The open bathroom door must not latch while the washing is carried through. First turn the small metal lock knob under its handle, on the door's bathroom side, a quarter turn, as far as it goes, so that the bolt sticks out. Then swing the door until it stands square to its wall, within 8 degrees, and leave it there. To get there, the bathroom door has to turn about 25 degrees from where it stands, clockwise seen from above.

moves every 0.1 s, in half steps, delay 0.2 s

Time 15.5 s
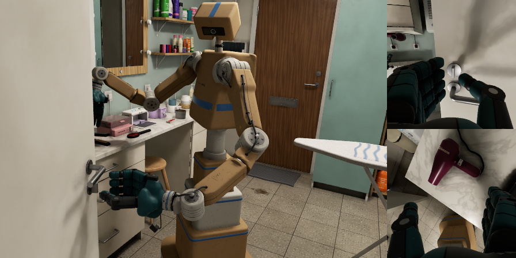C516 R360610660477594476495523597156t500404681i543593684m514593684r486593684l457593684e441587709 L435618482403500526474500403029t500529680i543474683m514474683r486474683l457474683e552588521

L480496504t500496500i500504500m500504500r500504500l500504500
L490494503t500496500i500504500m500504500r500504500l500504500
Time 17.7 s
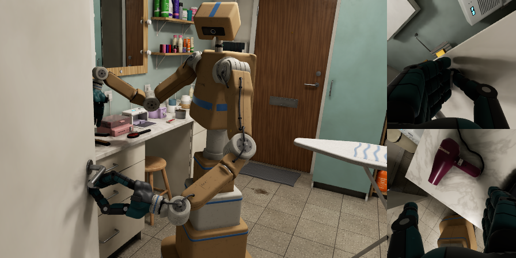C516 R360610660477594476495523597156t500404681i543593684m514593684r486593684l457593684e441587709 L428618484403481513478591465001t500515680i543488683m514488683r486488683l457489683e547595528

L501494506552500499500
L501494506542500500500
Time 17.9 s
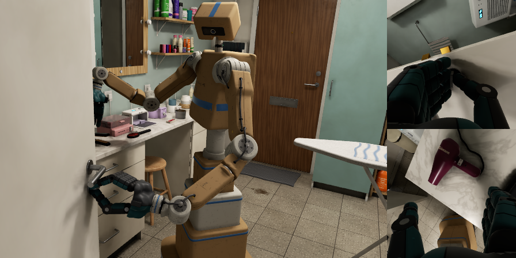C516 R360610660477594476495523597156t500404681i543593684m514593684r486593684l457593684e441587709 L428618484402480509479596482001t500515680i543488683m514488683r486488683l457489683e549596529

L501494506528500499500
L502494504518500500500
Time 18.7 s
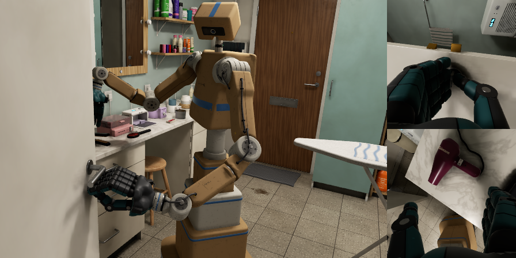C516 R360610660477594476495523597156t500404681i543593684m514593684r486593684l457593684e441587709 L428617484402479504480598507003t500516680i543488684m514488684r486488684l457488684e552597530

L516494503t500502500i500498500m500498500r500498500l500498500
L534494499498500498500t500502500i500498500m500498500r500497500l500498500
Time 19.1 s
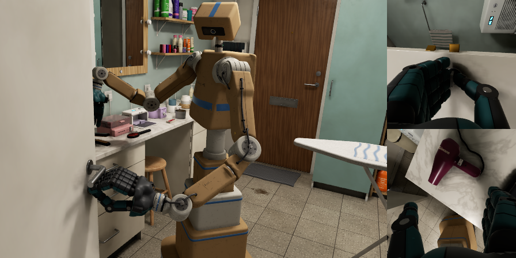C516 R360610660477594476495523597156t500404681i543593684m514593684r486593684l457593684e441587709 L430617484402479505480598503007t500519680i543486684m514486684r486486684l457486684e555596530

L573464474500508456500t500516500i500485500m500485500r500485500l500485500
L551454472499510448500t500514500i500487500m500487500r500487500l500487500
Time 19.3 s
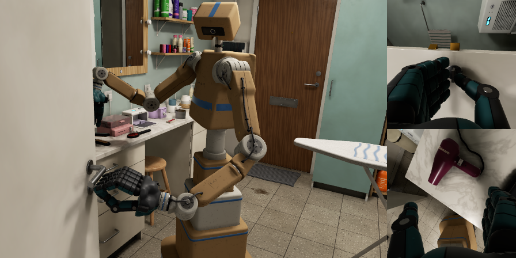C516 R360610660477594476495523597156t500404681i543593684m514593684r486593684l457593684e441587709 L440616481401491506491600503017t500523680i543480684m514480684r486480684l457480684e566590526

L529446472499510444500
L517444471499510442500
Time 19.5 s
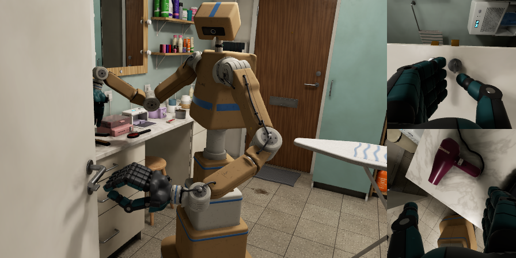C516 R361610660477594476495523597156t500404681i543593684m514593684r486593684l457593684e441587709 L445613479401506509506600504032t500530680i543473684m514473684r486473684l457473684e574576518

L506440472499512442500t500502500
L499438472501512444500
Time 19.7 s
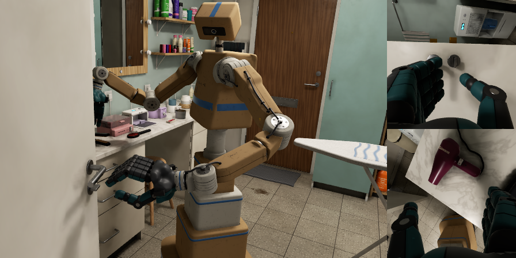C516 R360610660477594476495523597156t500404681i543593684m514593684r486593684l457593684e441587709 L447608476405527513528596503042t500535680i543468684m514468684r486468684l457468684e575561511

L491440471501508446500
L482446472498506450500
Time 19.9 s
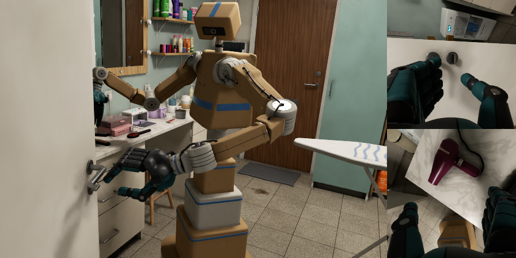C516 R360610660477594476495523597156t500404681i543593684m514593684r486593684l457593684e441587709 L447601471416552518553585500043t500536680i543467684m514467684r486467684l457467684e570550506

L474452472498506456500
L462462475499504464500
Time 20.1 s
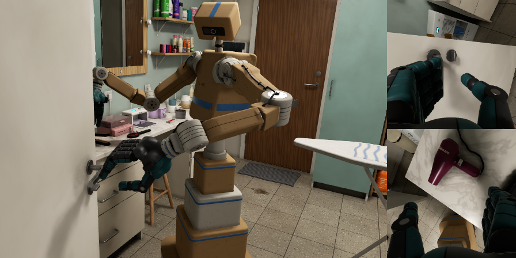C516 R360610660477594476495523597156t500404681i543593684m514593684r486593684l457593684e441587709 L445596468428567519568573498044t500536680i543467684m514467684r486467684l457467684e561548503

L457474484500504474500
L462488495501502486500
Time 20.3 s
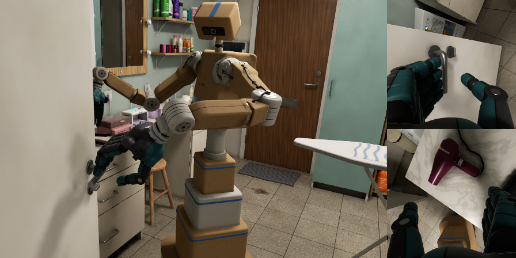C516 R360610660477594476495523597156t500404681i543593684m514593684r486593684l457593684e441587709 L442592464439576520578563497044t500536680i543467684m514467684r486467684l457467684e548551502

L476496504501502494500
hold
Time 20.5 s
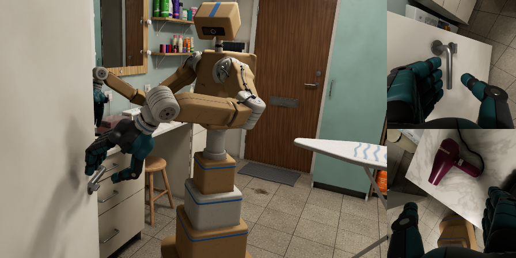C516 R360610660477594476495523597156t500404681i543593684m514593684r486593684l457593684e441587709 L439591462443580521581559497044t500536680i543467684m514467684r486467684l457467684e538552503

R504496502
hold
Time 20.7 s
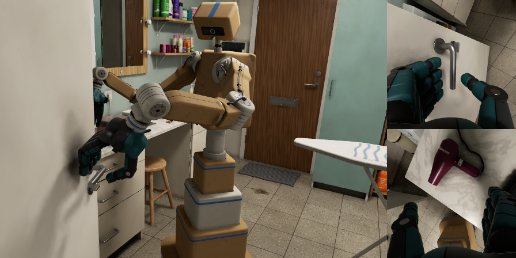C516 R360610660477594476495523597156t500404681i543593684m514593684r486593684l457593684e441587709 L436591462445581522582557496044t500536680i543467684m514467684r486467684l457467684e535552503

hold
L497510506t500495500i500506500m500506500r500506500l500506500
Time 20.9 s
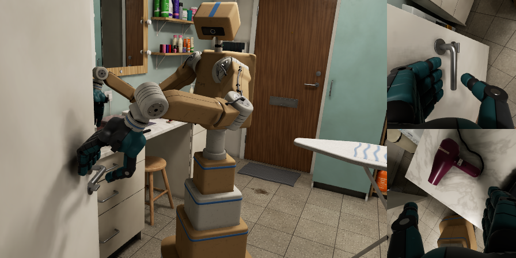C516 R361610660477594476495523597156t500404681i543593684m514593684r486593684l457593684e441587709 L437591462445581521582557496044t500536680i543467684m514467684r486467684l457467684e535552503

L495522506498500502500
L491526507t500495500i500506500m500506500r500506500l500506500
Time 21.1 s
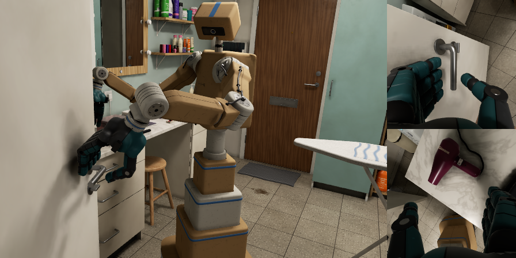C516 R360610660477594476495523597156t500404681i543593684m514593684r486593684l457593684e441587709 L436591462445581521582557496043t500536680i543467684m514467684r486467684l457467684e535553503

L489522507498500502500t500495500i500506500m500506500r500506500l500506500
R502496504 L491518507t500495500i500506500m500506500r500506500l500506500
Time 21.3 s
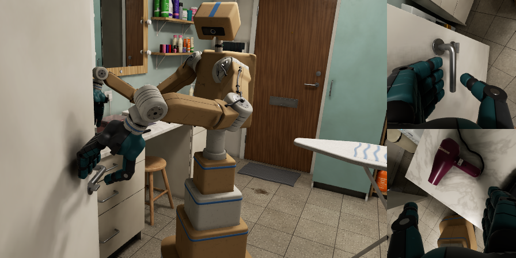C516 R360610660477594476495523597156t500404681i543593684m514593684r486593684l457593684e441587709 L435596463444580521582558496034t500532680i543473684m514473684r486473684l457473684e534555504

L495512508498500500500t500495500i500506500m500506500r500506500l500506500
Lt500495500i500506500m500506500r500506500l500506500
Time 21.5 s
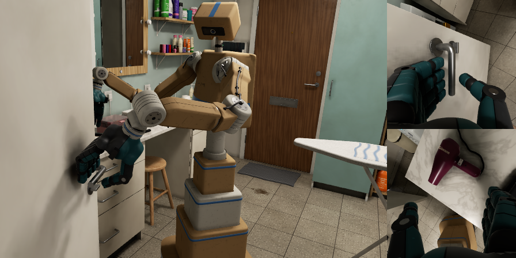C516 R360610660477594476495523597156t500404681i543593684m514593684r486593684l457593684e441587709 L434598463444580521581558495030t500530680i543475684m514475684r486475684l457475684e533557504

Lt500495500i500506500m500506500r500506500l500506500
L510496501t500495500i500501499m500506499r500506499l500506499
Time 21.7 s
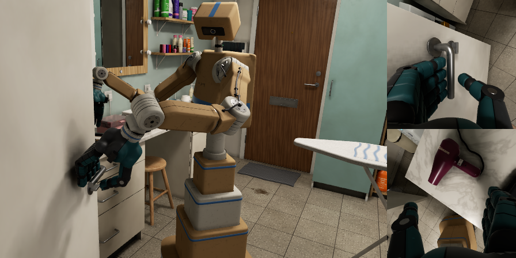C516 R360610660477594476495523597156t500404681i543593684m514593684r486593684l457593684e441587709 L433599463444581520582558495022t500527680i543480684m514480684r486480684l457480684e533557505

L518496500498502500500t500495500m500501499r500507499l500507499
L532496497496504500500t500495500
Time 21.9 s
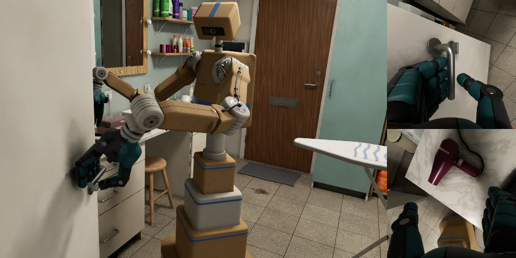C516 R360610660477594476495523597156t500404681i543593684m514593684r486593684l457593684e441587709 L433599463444581520582558495017t500525680i543482684m514482684r486482684l457482684e533557505

L549498492496504500500t500495500i500498500
L565498488494504501500t500501500
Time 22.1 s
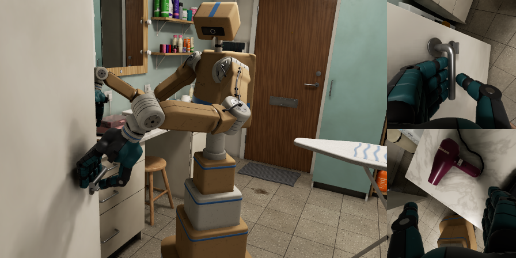C516 R360610660477594476495523597156t500404681i543593684m514593684r486593684l457593684e441587709 L435599463445581520582558494015t500523680i543483684m514483684r486483684l457483684e536556504

L580498483492506501500
L590498478490508501500
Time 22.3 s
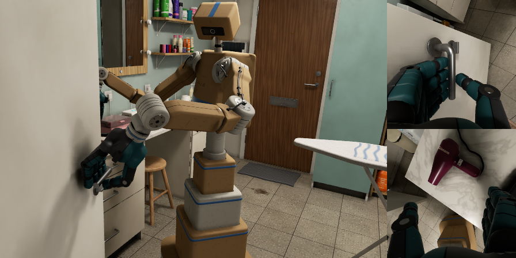C516 R360610660477594476495523597156t500404681i543593684m514593684r486593684l457593684e441587709 L440599462445581520581558492014t500522681i543482684m514482684r486482684l457482684e542554503

L595498474490508501500
L595498472490508501500t500496499i500502499m500502499r500502499l500502499
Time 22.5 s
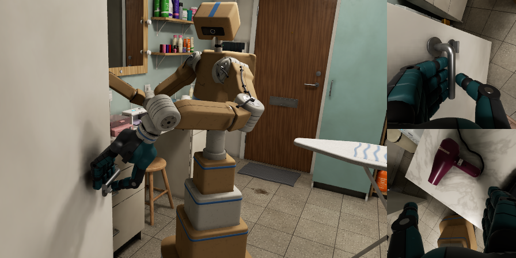C516 R360610660477594476495523597156t500404681i543593684m514593684r486593684l457593684e441587709 L451599459445581518581558487015t500523681i543483684m514483684r486483684l457483684e551550502

L593496470490508501500t500490497i500504499m500504499r500504499l500504499
L591494468490508501500t500486495i500505498m500505498r500505498l500505498
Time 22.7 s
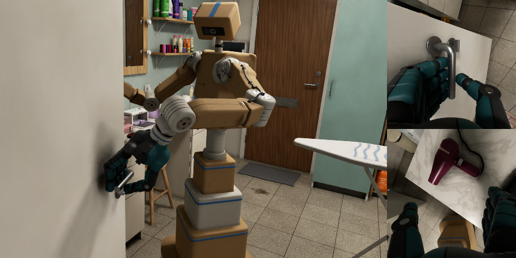C516 R361610660477594476495523597156t500404681i543593684m514593684r486593684l457593684e441587709 L458599456445581517580558484014t500523681i543483684m514483684r486483684l457483684e559545502

L589494466490508503500t500487495i500505498m500505498r500505498l500505498
R502498502 L590494464490508503500t500487495i500506498m500506498r500506498l500506498
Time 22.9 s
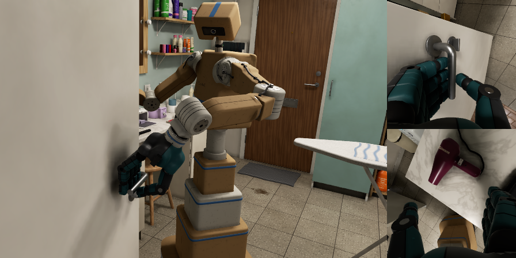C516 R360610660477594476495523597156t500404681i543593684m514593684r486593684l457593684e441587709 L468599453445582515579558480010t500520680i543485683m514485683r486485683l457485683e565539503

L590492462490508503500t500488496i500505498
L588490460490506501500t500489496
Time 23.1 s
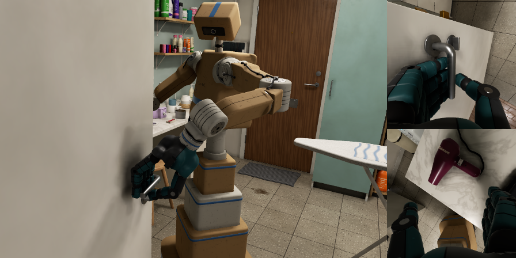C516 R360610660477594476495523597156t500404681i543593684m514593684r486593684l457593684e441587709 L477600448444581514577558475008t500519679i543485683m514485683r486485683l457485683e569534503

L584488459492504501500m500505498
L573488464492504503500
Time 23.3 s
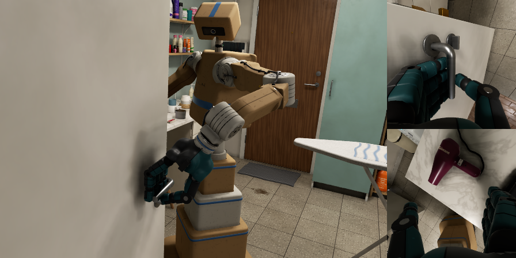C516 R360610660477594476495523597156t500404681i543593684m514593684r486593684l457593684e441587709 L487600444443581514576558469007t500518679i543486683m514486683r486486683l457486683e571532504

L561488469492504503500
L548486478494502501500
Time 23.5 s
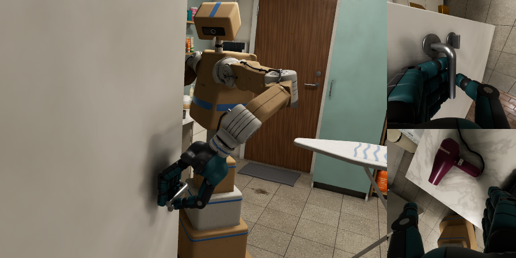C516 R360610660477594476495523597156t500404681i543593684m514593684r486593684l457593684e441587709 L497600437443581513574558465006t500518679i543487683m514487683r486487683l457487683e571532504

L535486485496500502500r500503499
L523486494
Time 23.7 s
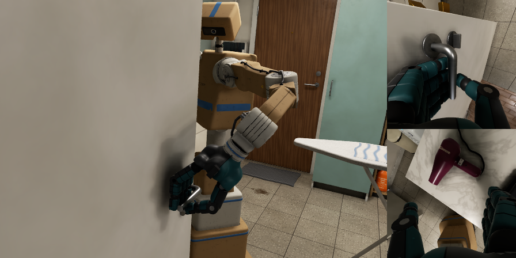C516 R361610660477594476495523597156t500404681i543593684m514593684r486593684l457593684e441587709 L502600434442581512573558463006t500518679i543487683m514487683r486487683l457487683e571534504

L514486499498498500500
L508486505
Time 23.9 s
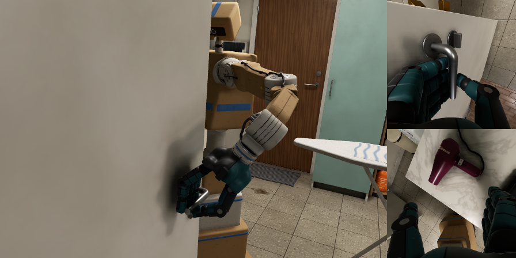C516 R360610660477594476495523597156t500404681i543593684m514593684r486593684l457593684e441587709 L505600432441580512572558462006t500519679i543487683m514487683r486487683l457487683e570535504

L503486506498498500500
L503486508
